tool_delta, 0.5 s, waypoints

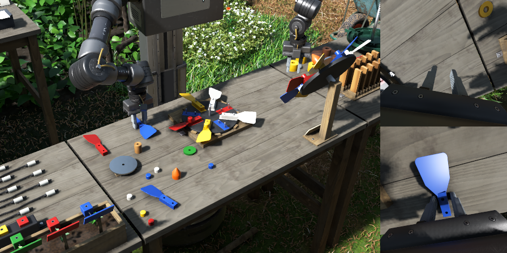R -204 1105 1521, 0 100 0, -83 0 -56, 33. L 439 974 1733, 0 100 0, 98 0 -18, 33. Base. Camera 1119, 0 59 81, 100 0 0

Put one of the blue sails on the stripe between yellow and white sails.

R500500500500500500467 L500500500 B500500500
